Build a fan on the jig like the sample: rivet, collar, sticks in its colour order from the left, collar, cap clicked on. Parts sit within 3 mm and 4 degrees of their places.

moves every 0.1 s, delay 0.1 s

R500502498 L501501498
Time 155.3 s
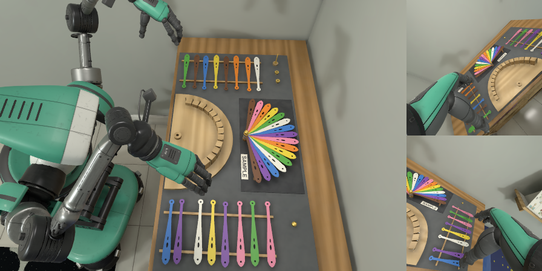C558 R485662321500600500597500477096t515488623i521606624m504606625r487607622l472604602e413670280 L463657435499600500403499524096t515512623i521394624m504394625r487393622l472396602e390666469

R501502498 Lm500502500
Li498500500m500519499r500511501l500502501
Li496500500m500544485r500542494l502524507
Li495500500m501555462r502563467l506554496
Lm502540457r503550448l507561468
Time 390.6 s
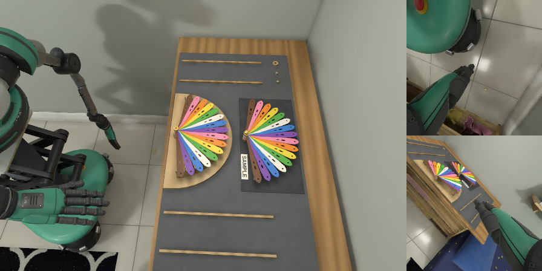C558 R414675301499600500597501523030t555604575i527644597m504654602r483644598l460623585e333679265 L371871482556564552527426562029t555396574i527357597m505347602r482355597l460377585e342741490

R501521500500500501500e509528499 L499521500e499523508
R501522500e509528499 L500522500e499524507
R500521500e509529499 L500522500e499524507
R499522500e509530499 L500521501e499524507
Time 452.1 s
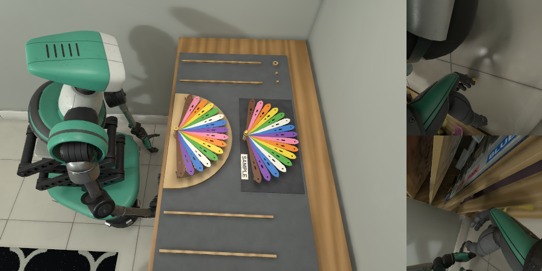C558 R444868410468506595590534528033t515523625i524571625m506570626r490540566l479539560e392790346 L416925497568561540526429565083t515502625i521403625m504404625r487405621l472403606e383794488

Lt500497500i500504500m500503500r500501500l500495497
Lt500496500i500504500m500505500r500504500l500498499
Lt500501500i500499500m500501500l500503502
Lt500496500i500502500m500501500l500507504
Lt500498500m500501500l500495497
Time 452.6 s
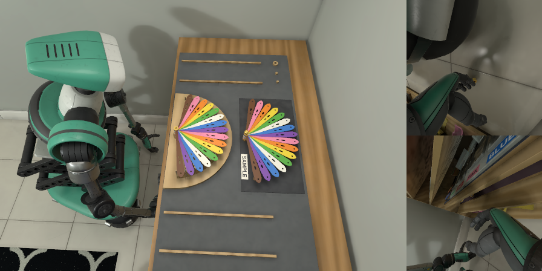C558 R444868410468506595590534528033t515523625i524571625m506570626r490540566l479539560e392790346 L416925497568561540526429565077t515499625i521406626m504408625r487409621l472403606e383794488

Lt500497500i500502500l500496498
Lt500501500r500501500l500501501
Lt500497500i500504500m500505500r500504500l500505502
Li500502500m500501500r500503500l500508503
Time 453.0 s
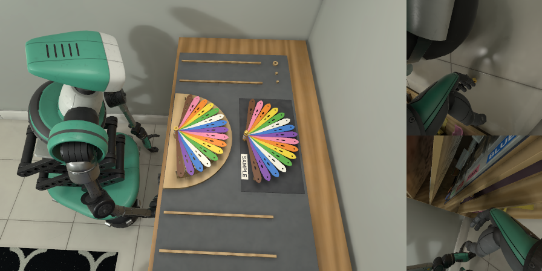C558 R444868410468506595590534528033t515523625i524571625m506570626r490540566l479539560e392790346 L416925497568561540526429565072t515496625i521409626m504410625r487410621l472405607e383794488

Lt500501500i501500500m500501500r500501500
Lt500501500i501500500m500501500r500501500
Lt500497500i500503500m500502500
Lt500498500i500503500
Lt500498500i499501500
Lt500501500r500501500l500501500
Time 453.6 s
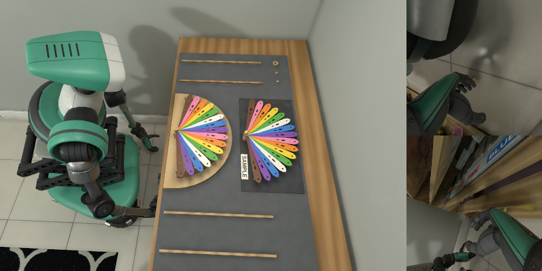C558 R444868410468506595590534528033t515523625i524571625m506570626r490540566l479539560e392790346 L416925497568561540526429565066t515494625i521413626m504413625r487413621l472412609e383794488

Lt500496500i500504500m500504500r500503500l500503500
Lr500503500
Lt499500500i500499500m499500500
Lt500496500i500502500m500501500
Lt500501500i500500499m499500500
Lt500496500i500503500m500502500
Lt500501500i500501500m500501500
Lt500498500i500502501r500504500l500504500
Lt500501500i500501500r500501500l500502500
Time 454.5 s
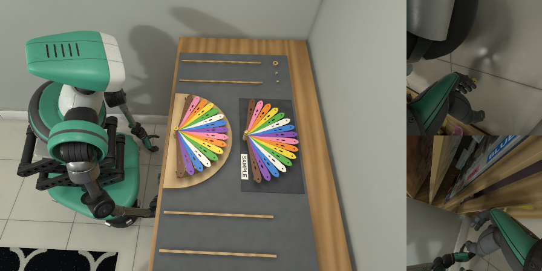C558 R444868410468506595590534528033t515523625i524571625m506570626r490540566l479539560e392790346 L416925497568561540526429565057t515489625i521418625m504416625r488418621l472417609e383794488

Lr500503500l500503500
Lt500496500i500502500m500502500
Li500502500
Lt500501500i500501500m500501500
Lt500500499i500501500m500501500r500502500l500502500
Lt500496500i500502500m500502500r500504500l500504500
Lt500497500i500503500m500503500r500503500
Lt500496500i500504500m500505500r500502500
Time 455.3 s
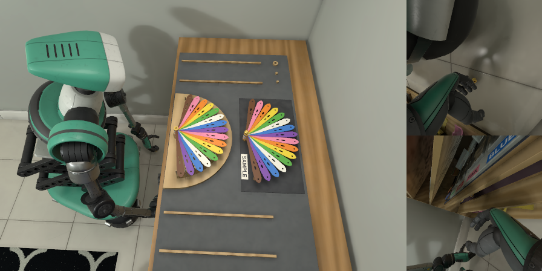C558 R444868410468506595590534528033t515523625i524571625m506570626r490540566l479539560e392790346 L416925497568561540526429565050t515485624i521421626m504419625r488422621l472421609e383794488

Lt500497500m500502500r500501500
Lt499500500i500501500
Lt500498500i500501500m500501500r500503500l500503500
Lt500496500i500503500m500502500r500504500
Lt500497500i500504500m500503500r500503500
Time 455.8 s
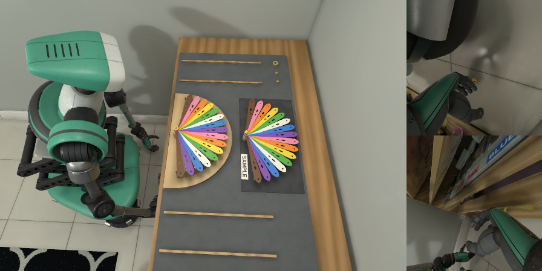C558 R444868410468506595590534528033t515523625i524571625m506570626r490540566l479539560e392790346 L416925497568561540526429565044t515482625i521424626m504423625r488425621l472423609e383794488

Li500502500m500501500
Lt500496499i500502499m500502499
Lt500499500i500501500m500503500
Lt500497500i500502500m500501500r500504500l501504500
Lt500501500i500499500r500501500l501501500
Lt500497500i500503500m500505500r500503500l500503500
Li500502500m500501500l500502500
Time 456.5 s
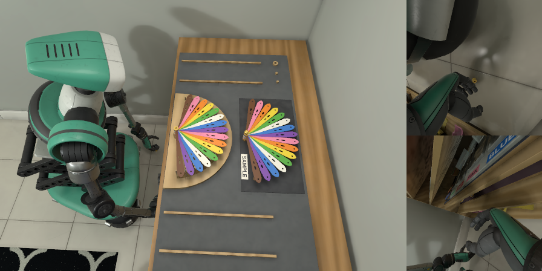C558 R444868410468506595590534528033t515523625i524571625m506570626r490540566l479539560e392790346 L416925497568561540526429565035t515478624i521428625m504426625r488429621l473427609e383794488

Lt500501500i500499500r500501500l500501500
Lt499500500i501500500m500501500r500501500l500501500
Lt500496500i500502500
Lt500498500m500503500
Lt500497500m500501500r500503500l500503500
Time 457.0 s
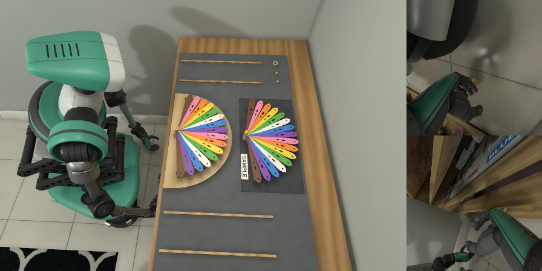C558 R444868410468506595590534528033t515523625i524571625m506570626r490540566l479539560e392790346 L416925497568561540526429565029t515475624i521431625m504430625r488431621l472429609e383794488

Lt500501500r500501500l500501500
Lt500499500r500502500l500502500
Lt500496499i500502500m500501500
hold
Lt500501500i501500500
Lt500501500i501500500
Lt500498500i500502500m500501500
Lt500500501i499501500m500503500
Lt500498500i499501500m500501500
Lt500502500m500501500
Lt500501500m500501500
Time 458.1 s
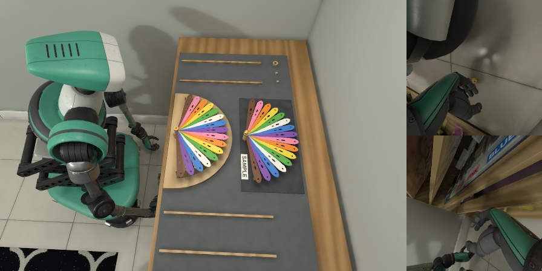C558 R444868410468506595590534528033t515523625i524571625m506570626r490540566l479539560e392790346 L416925497568561540526429565023t515472624i521434625m504434625r488433621l472431609e383794488

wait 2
L500499501500499500500e497500508
L499499502500497500500e494499512
L498498504501493501500e488499516
L499496506501490501500e483499515
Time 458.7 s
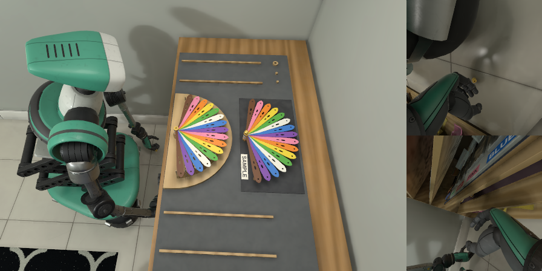C558 R444868411468506595590534528033t515523625i524571625m506570626r490540566l479539560e392790345 L415925498567561542524429566023t515472624i521434625m504434625r488433621l472431609e381794491

L500493509502487500500e478499510
L500492511502485500500e477499502
L500492513502484500500e479500499
L501493513502484500500e486500501
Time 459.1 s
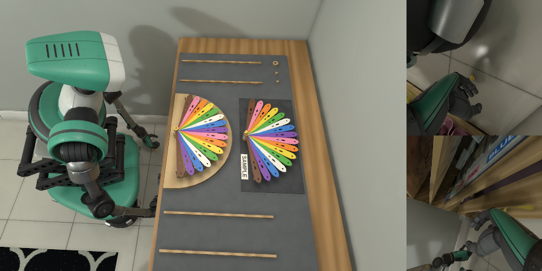C558 R444868410468506595590534528033t515523625i524571625m506570626r490540566l479539560e392790346 L415923502557561556511427568023t515472624i521434625m504434625r488433621l472431609e372793494

L500493512503485501500e491499505
L499493511503485501500
L498493510502485501500
L500494510502487500500
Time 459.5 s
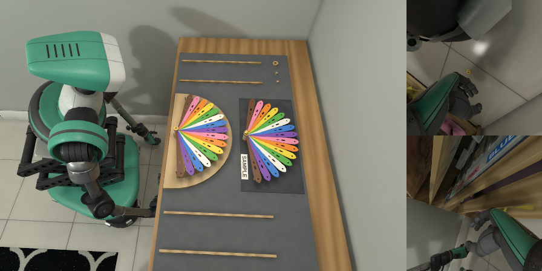C558 R444868410468506595590534528033t515523625i524571625m506570626r490540566l479539560e392790345 L414920507542559569497425566023t515472624i521434625m504434625r488433621l472431609e369793495

L500496507501491500500
L500498503500495500500
hold
hold
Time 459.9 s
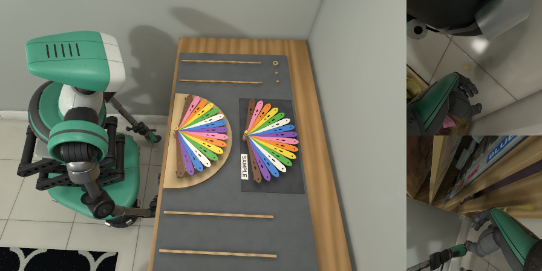C558 R444868410468506595590534528033t515523625i524571625m506570626r490540566l479539560e392790345 L414919510534559574490424565023t515472624i521434625m504434625r488433621l472431609e369793496

hold
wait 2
L500499500
hold
hold
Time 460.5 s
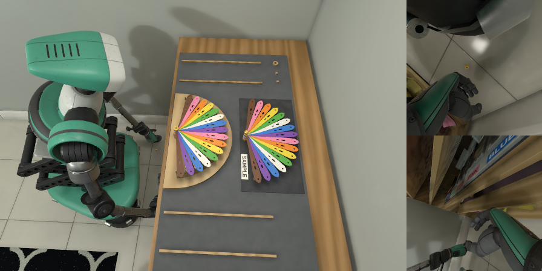C558 R444868410468506595590534528033t515523625i524571625m506570626r490540566l479539560e392790345 L414919510534559574490424565023t515472624i521434625m504434625r488433621l472431609e369793496

L500500500
hold
Li500499500
Lt509495500i502488502m500495502r500499500
Lt534482495i506458497m500476505r498486503l498496500
Lt549464481i510440485m500442498r495460501l492482498
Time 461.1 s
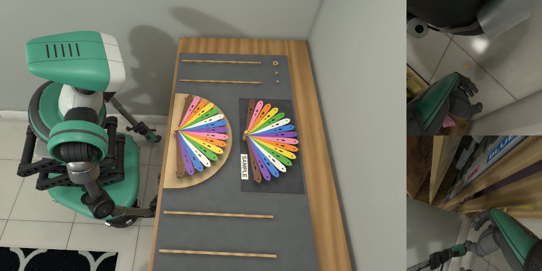C558 R444868410468506595590534528033t515523625i524571625m506570626r490540566l479539560e392790345 L414919510534558574490424565030t528467624i523418627m504426628r487430622l472430609e369793496

Lt541449465i511441472m501422475r492435484l485464490
Lt521457467i508463474m502438469r492442475l482454476
Lt503474480i504481481l487465476
Lt499491493i501492490m501490488r498486487l494483484
